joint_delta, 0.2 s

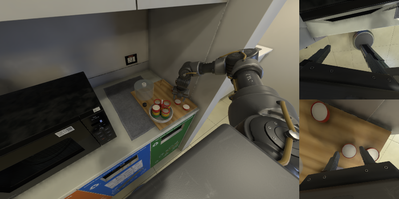R joints 92 62 -119 92 -62 -14 -7, 498 -549 982, 14 -20 -97, -81 -59 0, 62. L joints 155 49 -123 135 -77 41 149, 351 330 1320, 0 0 -100, -34 -94 0, 110. Torso joints 888. Base. Head -32 46. Camera 119 -43 1585, 59 -37 -72, -53 -85 0

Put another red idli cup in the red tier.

R498499500499502500499500
